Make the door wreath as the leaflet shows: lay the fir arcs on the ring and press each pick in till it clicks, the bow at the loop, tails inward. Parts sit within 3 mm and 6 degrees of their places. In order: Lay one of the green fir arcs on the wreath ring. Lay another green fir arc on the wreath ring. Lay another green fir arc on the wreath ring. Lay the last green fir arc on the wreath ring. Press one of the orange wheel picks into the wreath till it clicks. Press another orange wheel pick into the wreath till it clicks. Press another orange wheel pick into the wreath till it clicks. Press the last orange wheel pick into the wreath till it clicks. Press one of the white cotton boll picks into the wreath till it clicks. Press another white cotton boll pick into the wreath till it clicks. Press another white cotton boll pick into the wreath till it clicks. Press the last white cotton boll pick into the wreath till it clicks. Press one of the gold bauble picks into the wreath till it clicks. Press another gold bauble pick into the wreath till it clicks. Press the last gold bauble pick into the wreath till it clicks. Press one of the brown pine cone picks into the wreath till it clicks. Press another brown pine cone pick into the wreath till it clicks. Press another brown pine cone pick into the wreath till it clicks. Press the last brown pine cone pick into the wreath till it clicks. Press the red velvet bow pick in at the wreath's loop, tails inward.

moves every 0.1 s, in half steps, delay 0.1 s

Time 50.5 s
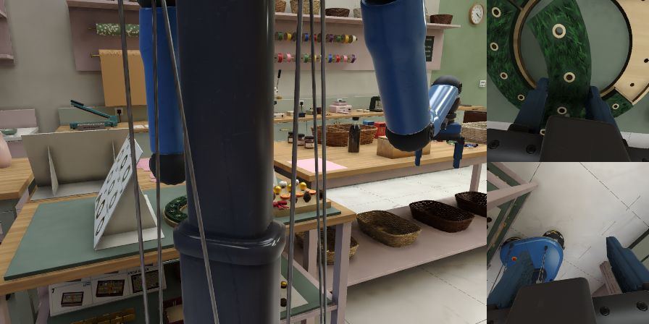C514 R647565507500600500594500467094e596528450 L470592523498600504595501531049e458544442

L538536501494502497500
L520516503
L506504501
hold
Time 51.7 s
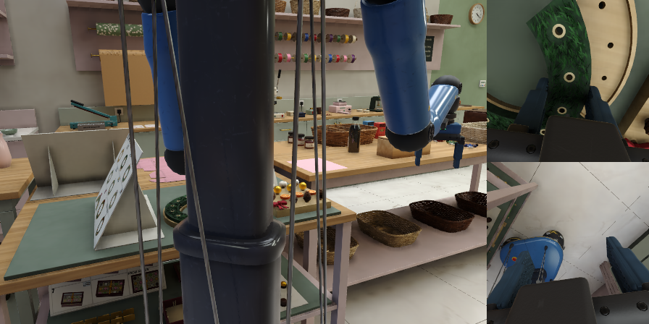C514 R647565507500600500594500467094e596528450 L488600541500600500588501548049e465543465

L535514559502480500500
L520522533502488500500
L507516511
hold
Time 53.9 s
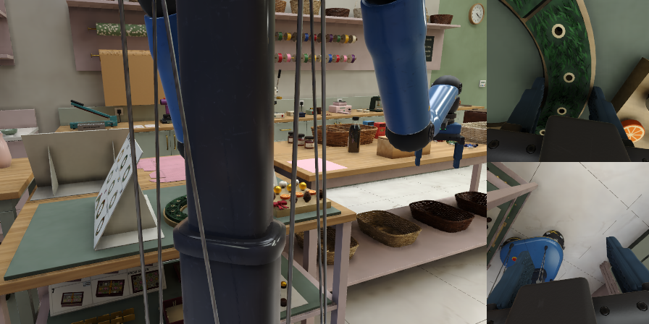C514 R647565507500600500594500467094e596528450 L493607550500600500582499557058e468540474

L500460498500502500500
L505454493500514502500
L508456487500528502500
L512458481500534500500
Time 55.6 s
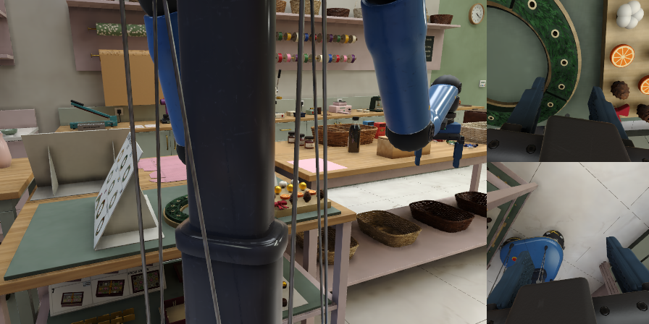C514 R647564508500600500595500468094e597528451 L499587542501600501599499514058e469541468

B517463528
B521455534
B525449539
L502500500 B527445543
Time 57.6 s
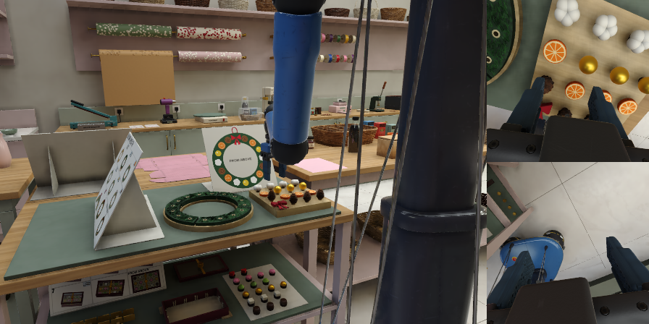C514 R676564582500600500600500509094e653528509 L526587552500600501585499553058e529541473

hold
hold
hold
hold
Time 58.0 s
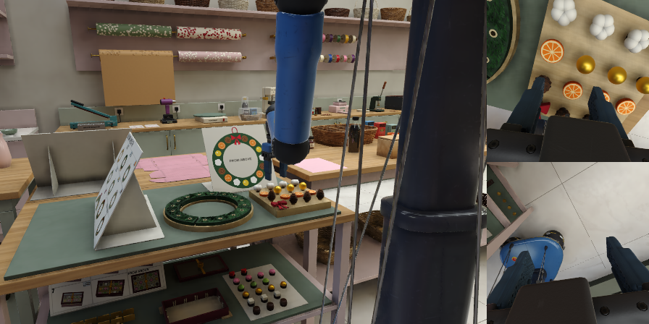C514 R677565583500600500600500509094e653528509 L527587553500600500585500553058e530541473

L502502497500510500500
L510504495500520500486
L517502492500528500500
L523500489500534500500
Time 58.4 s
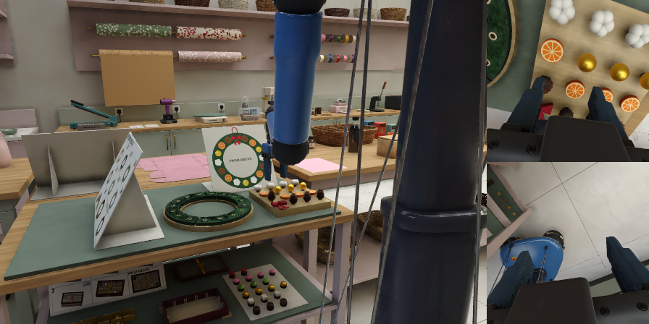C514 R676565582500600500600500509094e653528509 L528587552500600500588500547058e530542473

L527500484500536500500
L528502482500536500500
L525502482500536500500
L526502485500536500500
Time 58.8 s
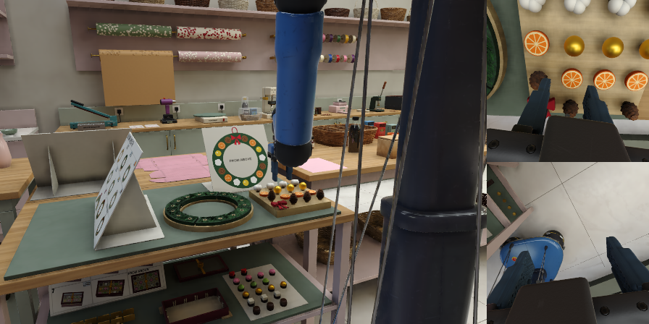C514 R676565582500600500600500509094e653528509 L533588549500600500598500522044e531542470

L522504488500536500500
L515504491500538500500
L509504494500538500500
L504504498500536500500
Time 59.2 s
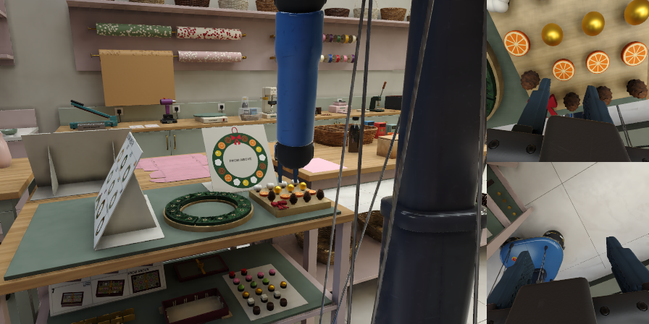C514 R676565582500600500600500509094e653528509 L538588546500600501600500494044e532543467

L496506502500536500500
L489508507500534500500
L486512508500526500500
L489512507500518500500
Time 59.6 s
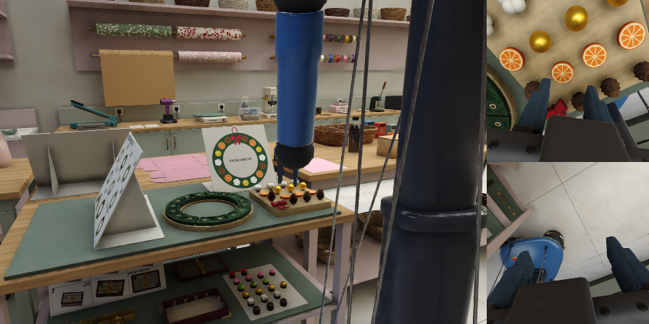C514 R676565582500600500600500509094e653528509 L537590546500600501594500467044e532543467

L492508505500510500500
hold
hold
hold
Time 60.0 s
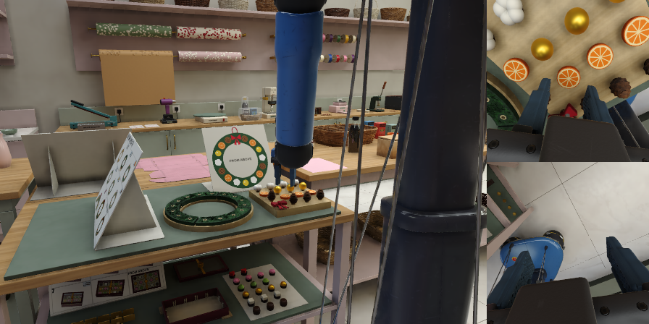C514 R676565582500600500600500509094e653528509 L536592548500600500591500458044e531543468

hold
L502504497
L500512496498502499500
L500526496
L501540498500500500500
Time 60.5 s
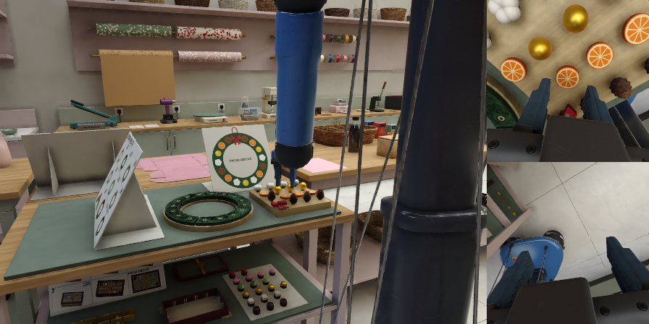C514 R676565582500600500600500509094e653528509 L536594547500600500591499458044e531543468

L501546498
L500542500
L500528500
L500514500
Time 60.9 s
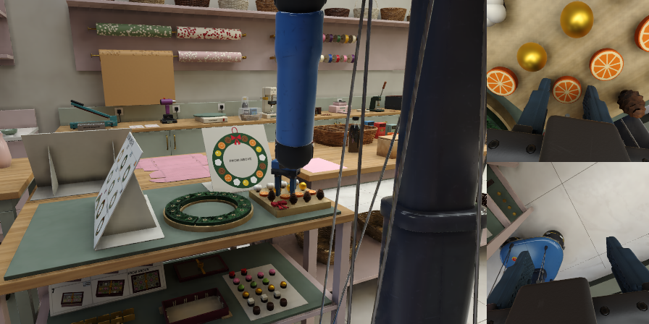C514 R676565582500600500600500509094e653528509 L536603547500600500591500458044e531543467

L500506500
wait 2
L500498500500500500460
L500498500500500500460
L500500500500500500460
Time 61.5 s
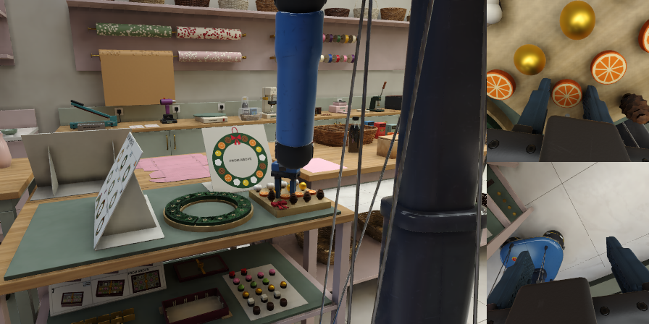C514 R676565582500600500600500509094e653528509 L536604547500600500591500458044e531543467

hold
hold
L500498500500500500490
L500496500500500500490
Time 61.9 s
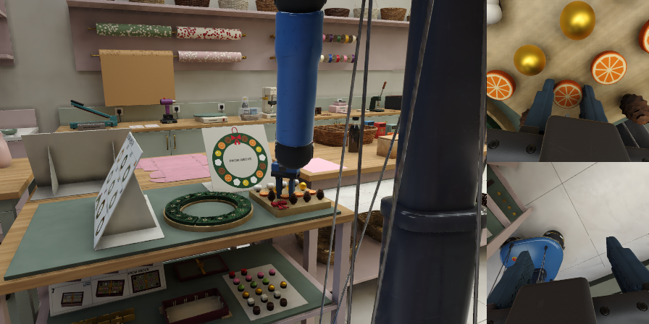C514 R676565582500600500600500509094e653528509 L536604547500600500591500458035e531543467

L500484500500500500490
L500468500
L500454500
L493448500
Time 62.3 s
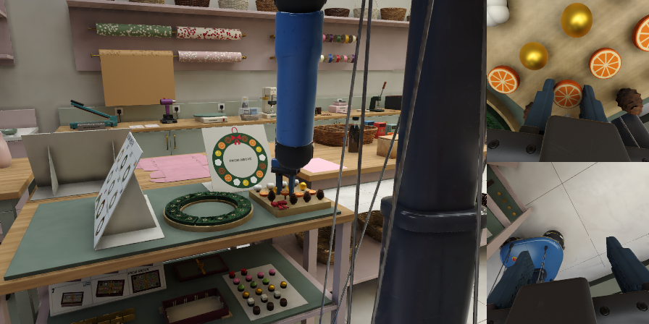C514 R676565582500600500600500509094e653528509 L536599547500600500591500458035e531543467

L462456505502500501500
L426470509504500500500
L403486508
L395494506502500501500
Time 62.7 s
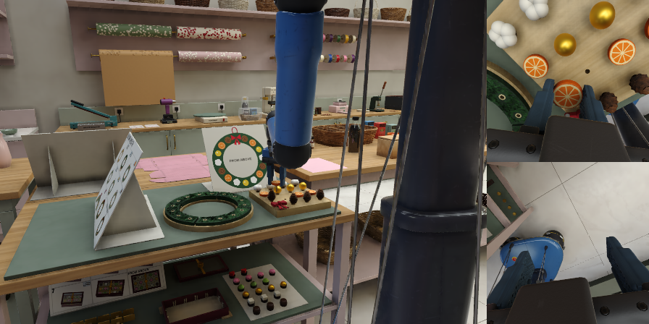C514 R676565582500600500600500509094e653528509 L525591548501600502591500458035e530543468

L393500502502500501500
L392502499
L393504495
L394504493501500503500
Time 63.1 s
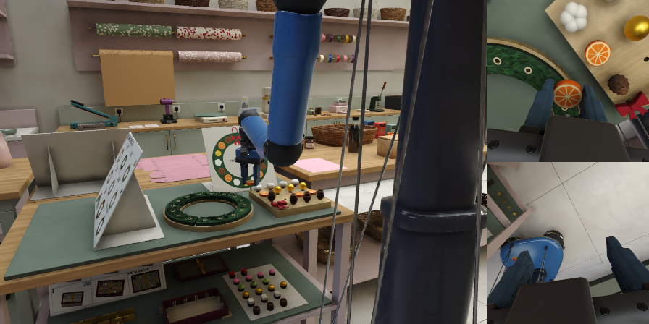C514 R676565582500600500600500509094e653528509 L502591548501600503591500458035e525542470

L394504493
L393504490
L393502490499500502500
L393500490
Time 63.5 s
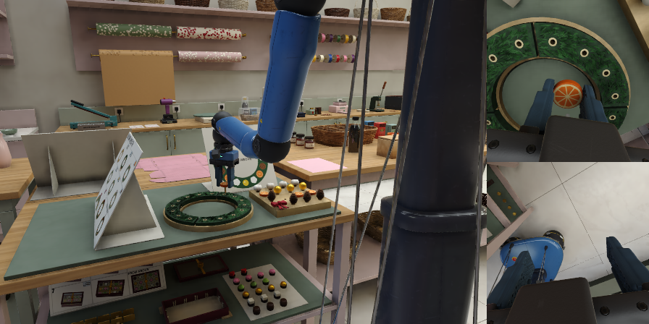C514 R676565582500600500600500509094e653528509 L478592547501600503591501458035e518540474

L392496492496500502500
L392494492
L395492494497500501500
L402492496
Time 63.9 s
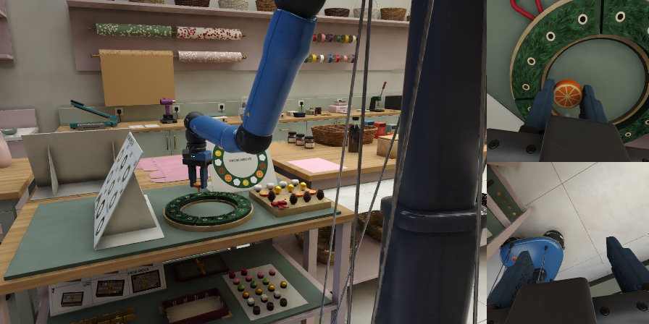C514 R676565582500600500600500509094e653528509 L455592545500600501591500458035e506536481

L419496497
L444500499
L472500499
hold
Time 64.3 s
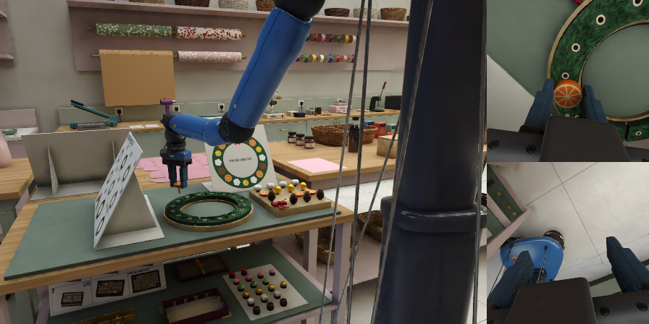C514 R676565582500600500600500509094e653528509 L439591544500600500591500458035e495529487

hold
hold
hold
hold
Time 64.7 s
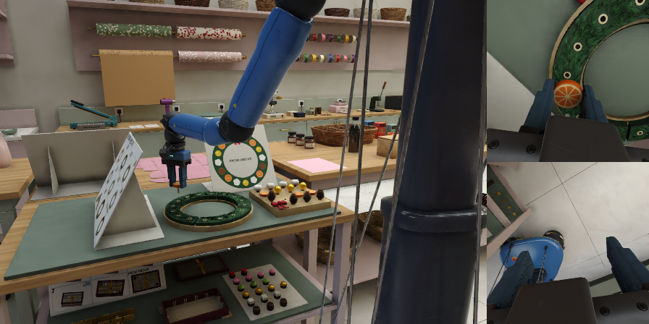C514 R676565582500600500600500509094e653528509 L439591544500600500591500458035e495529487

L499518497498498499500
L498536496
L498540496
L499536497
